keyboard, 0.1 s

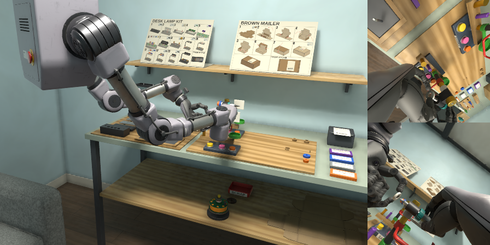R 208 413 1397, 30 50 81, 13 -87 49, 11, tips 14 31 125, 22 59 125, 5 57 125, -12 43 56, -28 40 51. L 127 420 1435, 92 1 -40, 1 -100 -1, 7, tips 16 -30 108, 22 -60 109, 5 -44 67, -12 -41 59, -27 -38 54. Base. Camera 1377, 1 30 95, 100 -2 0

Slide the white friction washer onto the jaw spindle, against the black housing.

R> a1 f1 s1 x11 L> x7
